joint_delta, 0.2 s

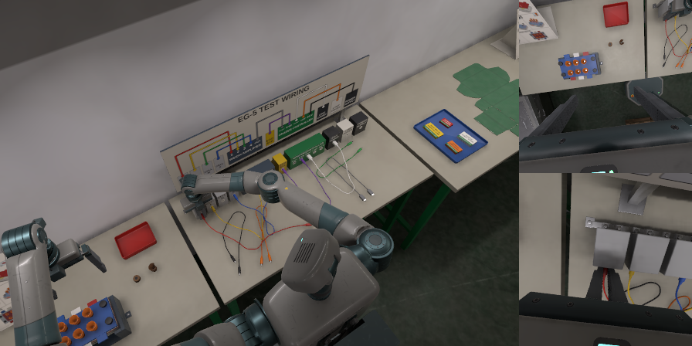R joints 80 -10 -96 43 87 -80 54, 702 119 55, -1 0 -100, -1 -100 0, 10. L joints 0 125 18 91 126 -104 11, 427 551 543, 0 0 -100, 0 -100 0, 128. Torso joints 786. Base. Camera -138 263 1513, 50 -28 -82, -53 -85 -4

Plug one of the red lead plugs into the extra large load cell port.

R498483503454499503471490 L498500500498500501499500 B500500500
